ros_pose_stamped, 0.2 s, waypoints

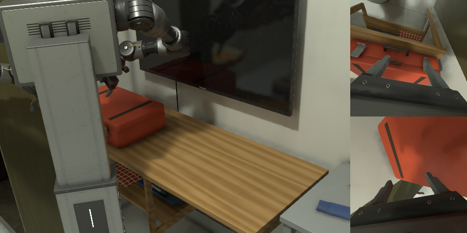R 524 -71 990, 54 38 -75, -62 -43 -66, 88. L 463 132 913, 29 -41 -86, 82 58 0, 95. Base. Camera -1388 -179 1727, 89 -11 -44, -16 -99 -7
right_pose: {position: {x: 0.5241, y: -0.0715, z: 0.9895}, orientation: {x: -0.831, y: 0.431, z: -0.162, w: 0.311}}
right_gripper: {position: 0.0878}
left_pose: {position: {x: 0.4626, y: 0.1323, z: 0.9128}, orientation: {x: 0.444, y: 0.857, z: -0.121, w: 0.231}}
left_gripper: {position: 0.0950}
base: {forward: 0.0000, left: 0.0000, turn_left: 0.000}

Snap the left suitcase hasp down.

right_pose: {position: {x: 0.5196, y: -0.0778, z: 1.0043}, orientation: {x: -0.829, y: 0.431, z: -0.163, w: 0.316}}
right_gripper: {position: 0.1100}
left_pose: {position: {x: 0.4420, y: 0.1283, z: 0.9295}, orientation: {x: 0.443, y: 0.855, z: -0.124, w: 0.240}}
left_gripper: {position: 0.1096}
base: {forward: -0.0001, left: 0.0000, turn_left: 0.000}
